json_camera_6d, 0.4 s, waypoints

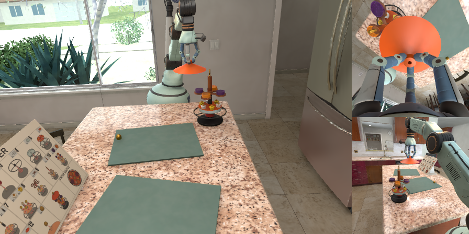R 69 -286 1322, 7 90 42, -94 20 -28, 19, tips 0 -18 146, 14 8 146, -15 9 145. Base. Camera 1590, -6 -91 -42
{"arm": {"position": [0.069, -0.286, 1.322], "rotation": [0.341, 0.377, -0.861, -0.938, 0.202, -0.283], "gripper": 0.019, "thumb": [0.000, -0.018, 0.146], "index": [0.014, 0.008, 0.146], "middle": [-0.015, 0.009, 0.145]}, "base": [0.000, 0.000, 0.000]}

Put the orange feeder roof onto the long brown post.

{"arm": {"position": [0.106, -0.296, 1.338], "rotation": [0.339, 0.368, -0.866, -0.938, 0.204, -0.281], "gripper": 0.004, "thumb": [0.000, -0.001, 0.137], "index": [-0.005, -0.006, 0.133], "middle": [0.004, -0.005, 0.133]}, "base": [0.000, 0.000, 0.000]}
